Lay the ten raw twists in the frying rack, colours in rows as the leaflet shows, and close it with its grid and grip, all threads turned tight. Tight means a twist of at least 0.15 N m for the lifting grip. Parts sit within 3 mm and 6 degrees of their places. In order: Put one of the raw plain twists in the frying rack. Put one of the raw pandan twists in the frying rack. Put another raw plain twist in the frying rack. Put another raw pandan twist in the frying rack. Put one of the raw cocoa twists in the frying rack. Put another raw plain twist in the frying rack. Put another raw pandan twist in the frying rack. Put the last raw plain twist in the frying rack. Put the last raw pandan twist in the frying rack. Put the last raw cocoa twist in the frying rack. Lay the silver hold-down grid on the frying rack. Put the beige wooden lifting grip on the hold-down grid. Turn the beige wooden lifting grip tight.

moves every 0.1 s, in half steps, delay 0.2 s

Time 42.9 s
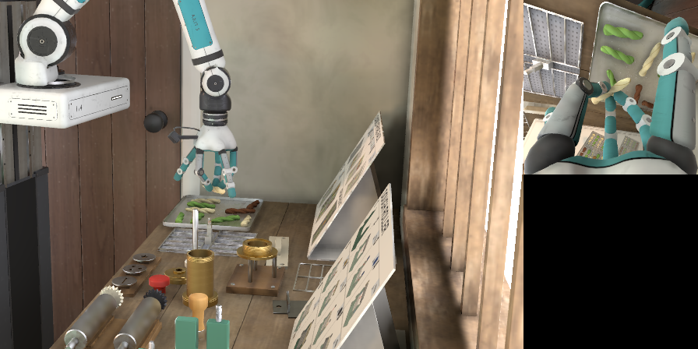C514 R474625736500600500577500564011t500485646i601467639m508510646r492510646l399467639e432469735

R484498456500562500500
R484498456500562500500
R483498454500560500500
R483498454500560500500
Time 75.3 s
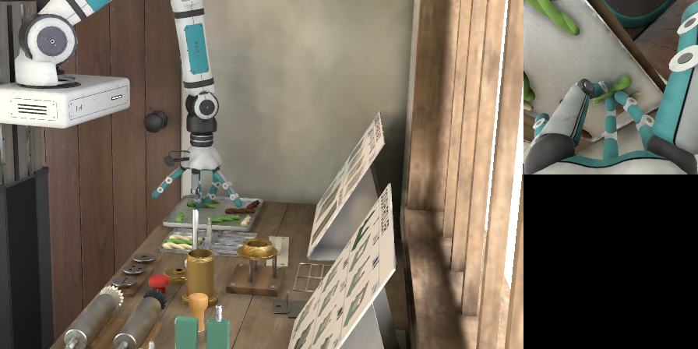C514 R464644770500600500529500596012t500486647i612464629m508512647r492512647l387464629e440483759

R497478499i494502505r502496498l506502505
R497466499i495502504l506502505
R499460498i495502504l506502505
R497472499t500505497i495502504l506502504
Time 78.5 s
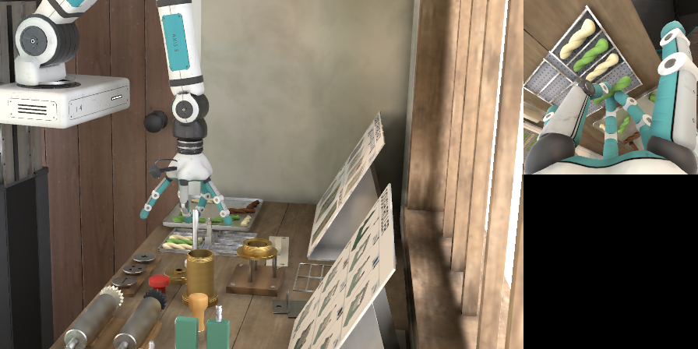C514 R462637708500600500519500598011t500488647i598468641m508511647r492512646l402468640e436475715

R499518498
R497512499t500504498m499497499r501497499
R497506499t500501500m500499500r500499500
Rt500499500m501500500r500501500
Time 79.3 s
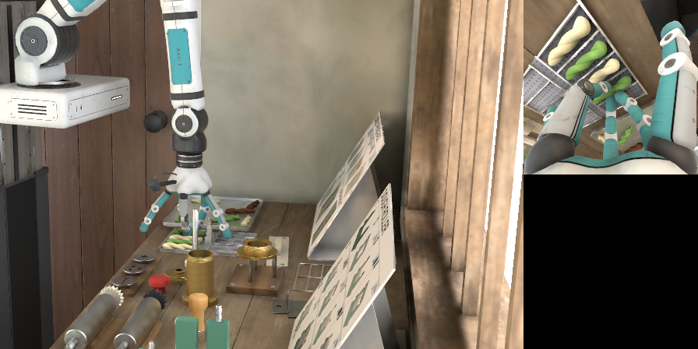C514 R461644708500600500519500598013t500486647i598468641m509512647r492512647l402468640e442481714

Rt500497499
Rt500497499i504499497l496499497
Ri509497493l491497494
Ri511496492l489497492
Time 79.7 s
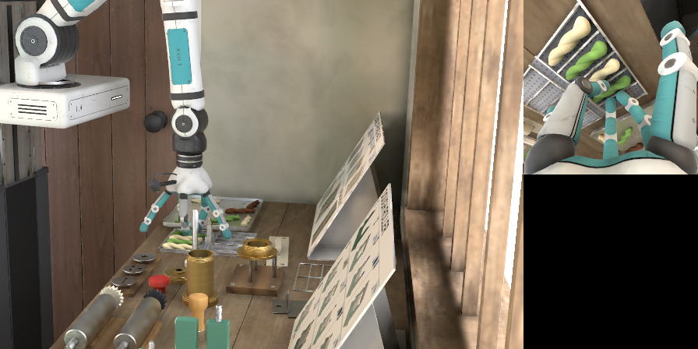C514 R461644708500600500520500598018t500483647i598468641m510514647r490514646l402468640e442481714

Ri509497493m500500499l491497493
Rt500501500i506498495l493498494
R497492499i504499497
R497486499
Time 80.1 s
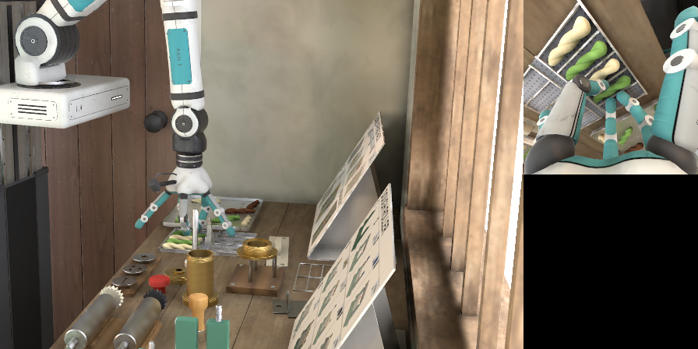C514 R461644708500600500519500598020t500482646i609465632m511514647r490515647l391464633e442481714

hold
Rl499500499
R499498498
hold
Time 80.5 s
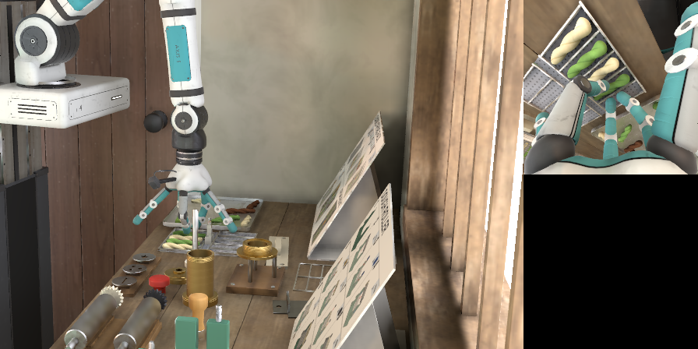C514 R461642708500600500519500598019t500483646i613464630m511514646r490515647l388463630e441480714

hold
hold
R501476506
R507456515502498499500
R518452529502490499500
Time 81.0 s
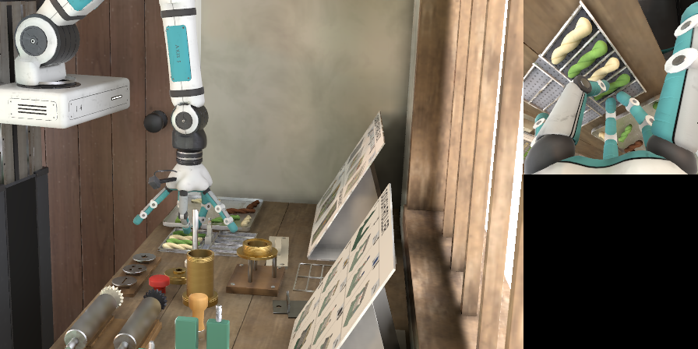C514 R461642708500600500520500598019t500483646i612464630m511514646r490515647l387463629e441480714

R530458545499480498500t500497500i500499499m501502500r499501500
R547468569499466498500r498502500
R559478588501454497500
R566488600501448497500r499501500
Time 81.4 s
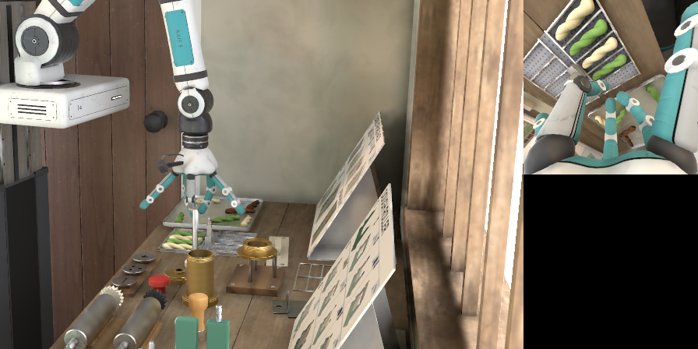C514 R466633715501600500512500599020t500482646i612464630m511515646r490515647l387463629e435473721

R568494604501446497500i501500500
R569498605503446498500
R569498605503446498500
R568500604502446496500
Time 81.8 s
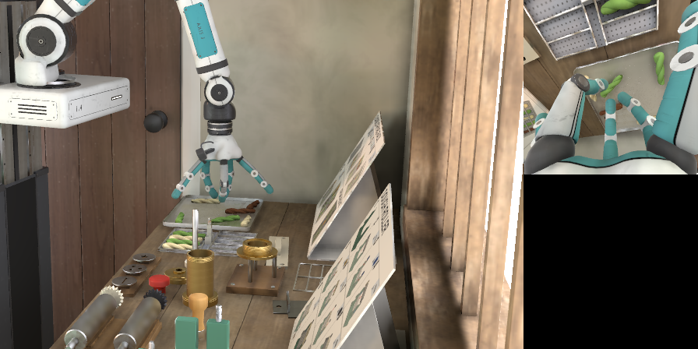C514 R480630736502600500474501596024t500480646i613463628m512516646r488516647l387464629e437474735

R566504600504446495500
R555510581505448497500
R540516558503452498500
R524520535503462498500
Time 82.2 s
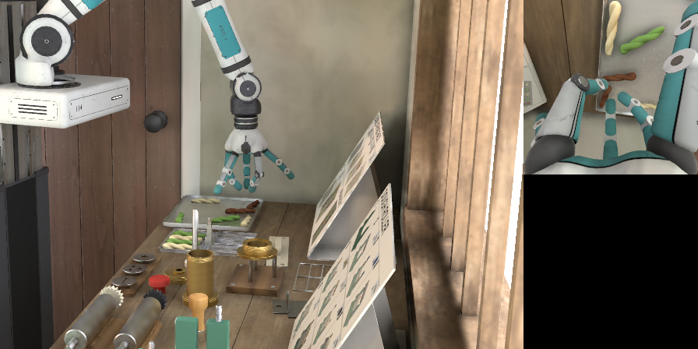C514 R496630760503600502437501577024t500480646i613463629m512516646r488516647l387464629e442480747

R512522519503474498500
R504514507502486499500
hold
hold
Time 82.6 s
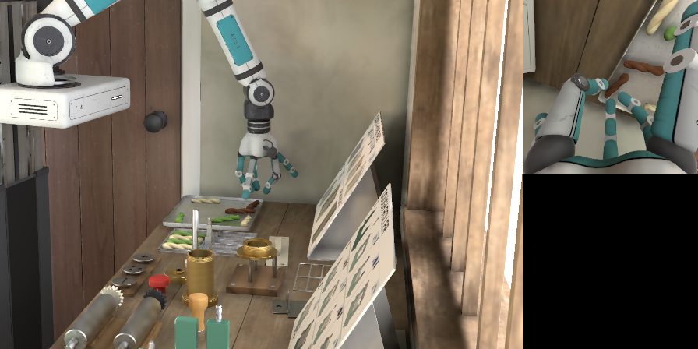C514 R502635769503600505417500555024t500480646i613463629m512516646r488516647l387464629e446487751

hold
hold
hold
hold
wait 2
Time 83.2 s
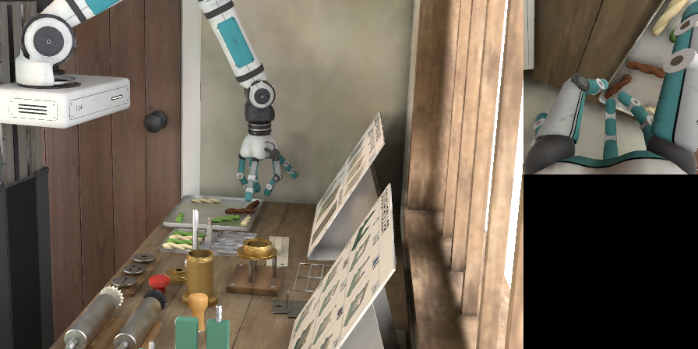C514 R503635770503600505416500554024t500480646i613463629m512516646r488516647l387464629e447487751

R484512508
R473526517499502498500
R477530516
R487524510
R487514506
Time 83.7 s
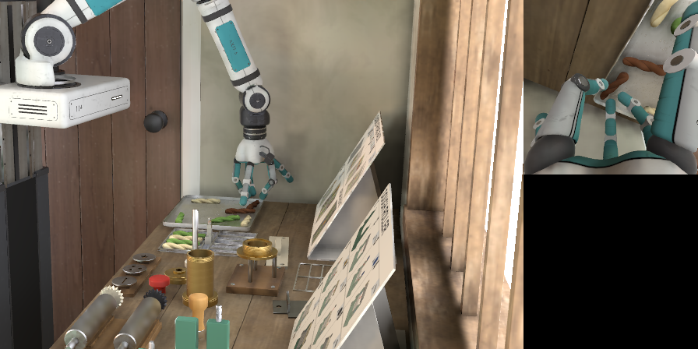C514 R499639772503600505416500555024t500480646i613463629m512516646r488516647l387464629e447488753

R485502507
R483498510
R483498510
hold
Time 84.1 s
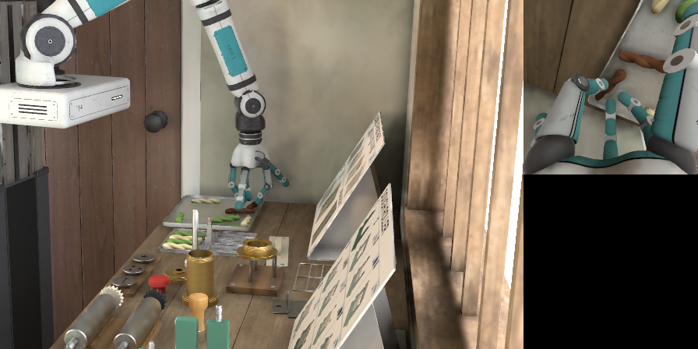C514 R497642774504600505416501555024t500480646i613463629m512516646r488516647l387464629e448490755

hold
R501502494
R503504493
R502506496
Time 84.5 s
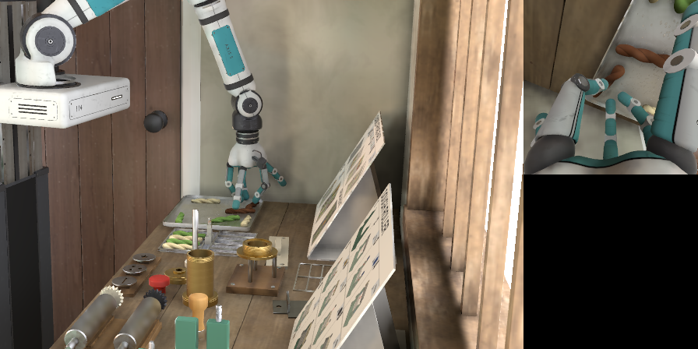C514 R495642775504600505416501555024t500480646i613463629m512516646r488516647l387464629e447490756

R499508498
hold
Rt500498501
R497502499m500499500r501499500
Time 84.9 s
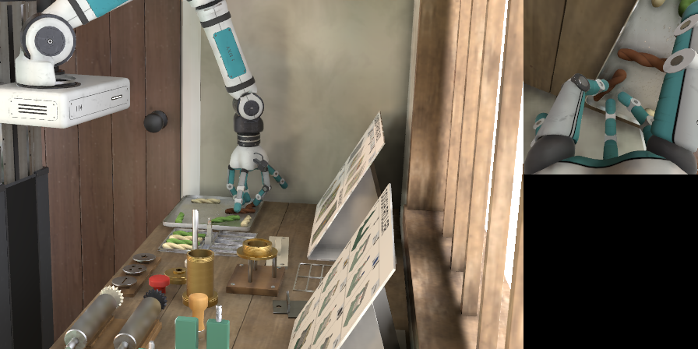C514 R496644774504600505416501555023t500481645i613463629m512516646r488516647l387464629e448491756

Rm498497500r503496500
hold
Rm497497501r503496500
Rm497496500r503496500
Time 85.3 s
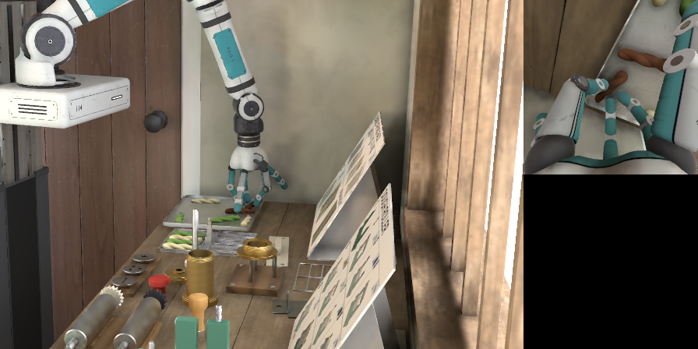C514 R496644774504600505416501555021t500480646i613463629m511515646r489514647l387464629e448491756

Rm497496500r503496500
Rm497495500r503496500
Rm497496500r504495500
Rm496495500r504495500
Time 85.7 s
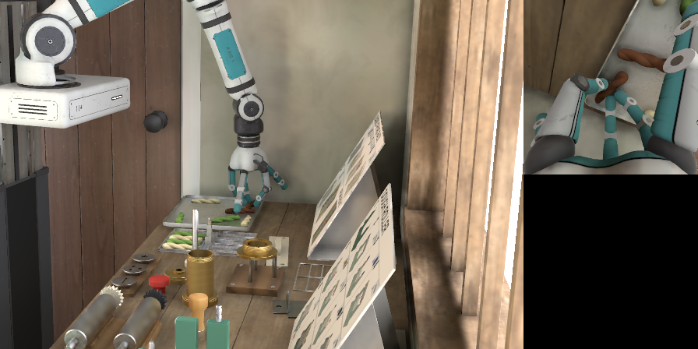C514 R496644774504600505416501555015t500479647i613463629m508511647r492510647l387464629e448492756

Rm495494501r501499499
Rt500502499m495494501r503497498
Rt500505498i498501502m497497496r505495496l503501503
R499500498t500505498i495502504l505501504
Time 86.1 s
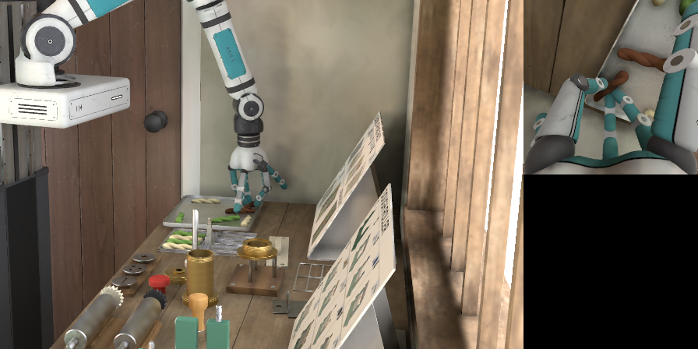C514 R496644775504600505416501555011t500479647i613463629m506506649r493507648l387464629e448491756

R499492498t500505498i494502505m497498495r506495497l506502505
R497478499i494502505l506502505
R496464498i494502505l505502504
R497460499i494502505l506502504
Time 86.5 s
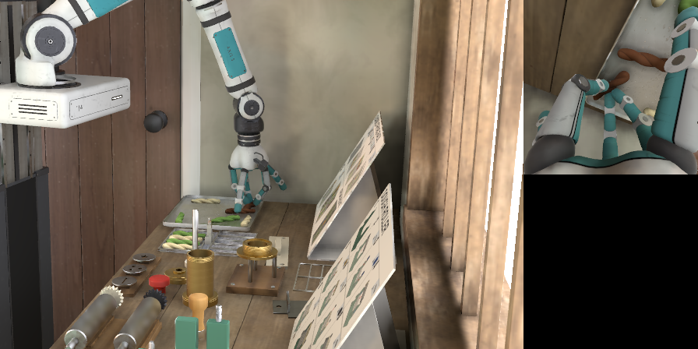C514 R496643774504600505416500555006t500483645i608465633m507504647r494504647l392465633e448491756

R499474498t500498502i507498494m497501500r503500502l492498494
R497490499t500501502m495499502r504499502
Rt500502501
Rt500505500l498499498
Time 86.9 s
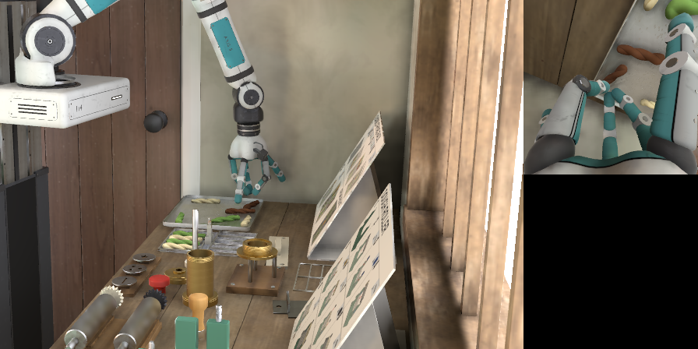C514 R496637774504600505416501555006t500483646i607465635m507505647r494504649l392465633e445486755

R501496497t500505500i502499498
R508492490t500505500
R517488485t500501500m499502499r502503498
R520492483t500496500m502508498r501504495
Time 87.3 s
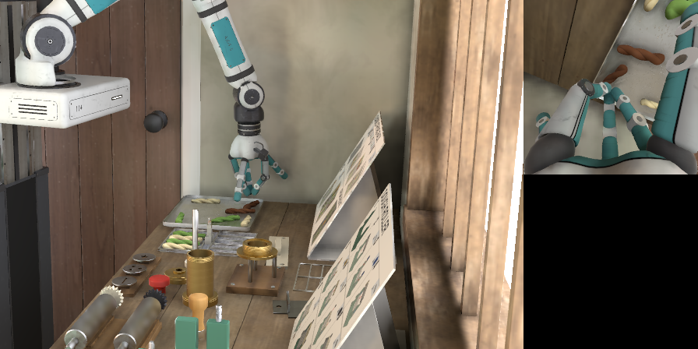C514 R496637774504600505416501555001t500488646i612464630m506504650r494504650l388464630e445486755

R520496483t500491500m502507495r495511497
R517498485t500491500m505512499r494513500
R513498487m504509499r495509500
Rr497505500
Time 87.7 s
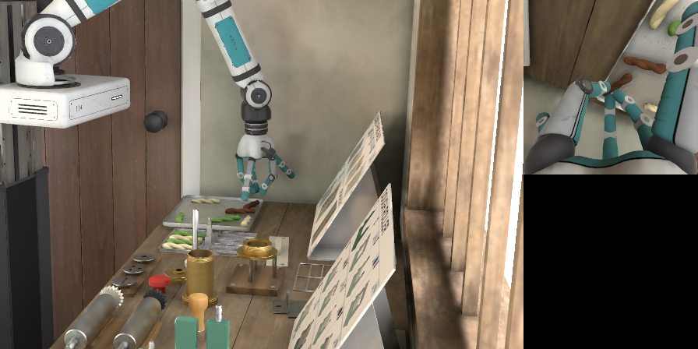C514 R501635771504600505416500555011t500484646i613463629m508509646r492509647l388464630e446487752

hold
Rm501501500
hold
R492502502499500503500
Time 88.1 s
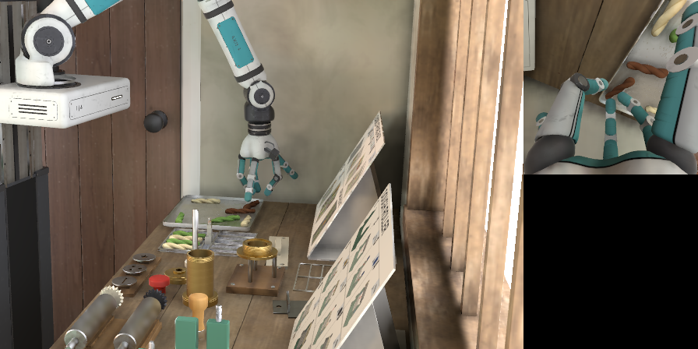C514 R503636770504600505416501555024t500480646i613463629m511516646r488516647l388464630e447487752

R478514514494502506500
R467526523491504505500
R474528518495502503500
R485524507
R490512504
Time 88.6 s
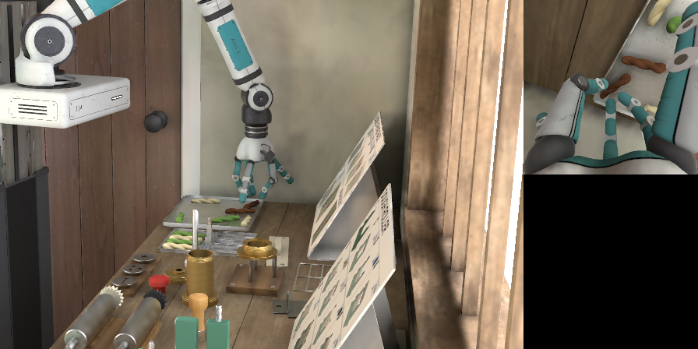C514 R499639772501600501417500556025t500479646i613463629m512516646r488516647l388464630e447489755

R489502505
R489498505
R490498504
R494498501
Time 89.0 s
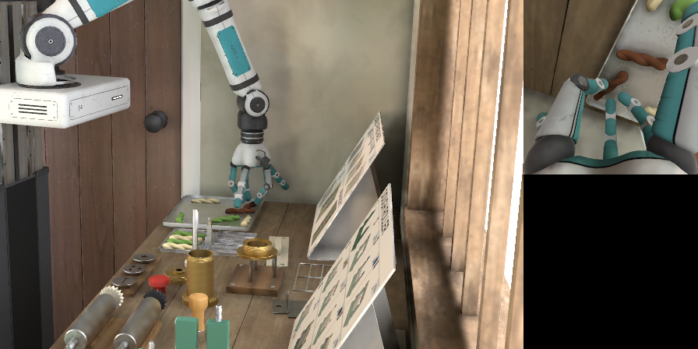C514 R496642774500600500417500556025t500479646i613463629m512516646r488517647l388464630e448491757

hold
R502500496
R504504495
R502508496
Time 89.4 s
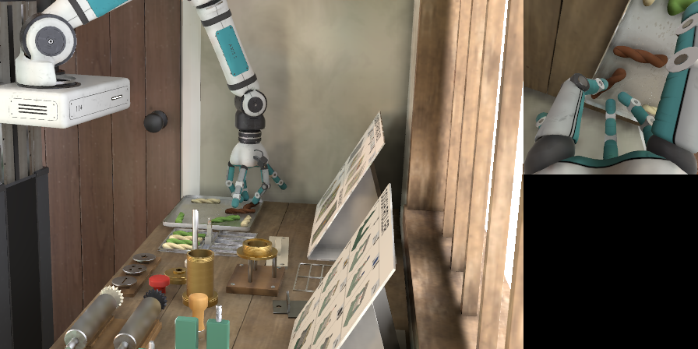C514 R495643775500600500417500556025t500479646i613463629m512516646r488517647l388464630e448491757

R499508498
hold
hold
Rt500502500m499498500r502498499
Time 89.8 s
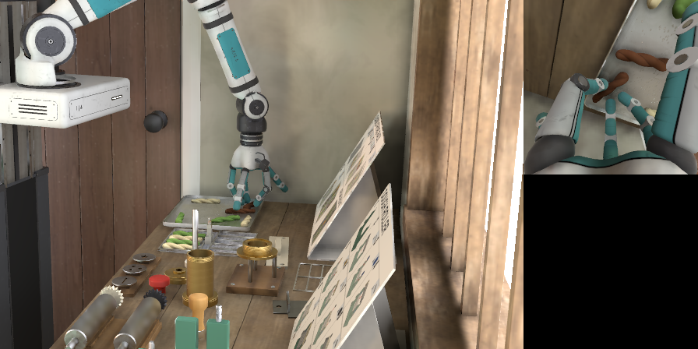C514 R496644774500600500417499556025t500479646i613463629m512516646r488517647l388464630e449493757

Rt500504500m498496500r503495499
Rt500504500r503496500
Rt500505500m497496500r503496500
Rt500505500m497496500r503496500
Rt500501500m497496500r500499500
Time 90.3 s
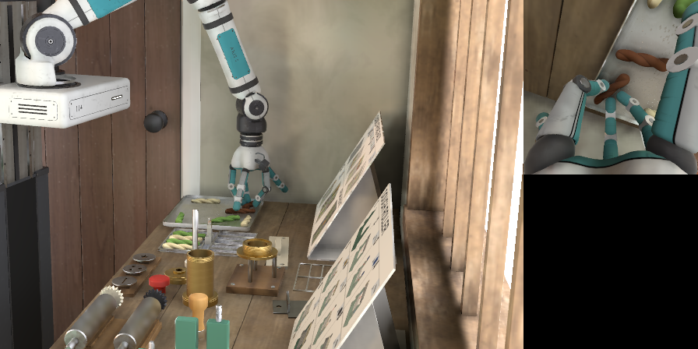C514 R496644774500600500417500556018t500483646i613463629m510514647r490513646l388464630e449493757

Rt500499500m497496500
Rt500503499m499499499r502497499
Rt500507497i495502504m498498498r504495498l502501502
Ri494502505l504501504
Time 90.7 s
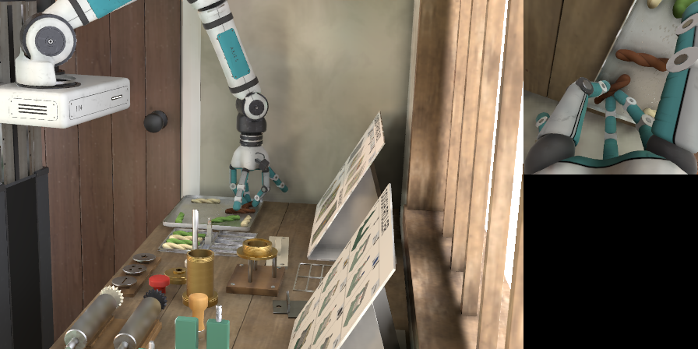C514 R496644774500600501417500556013t500484647i613463629m508510647r491512647l388464630e449493757

R497496499i494502505m498497498l506502505
R497488499i494502505
R497476499i494502504r502496497l504501503
R496464498i494502504l505502504
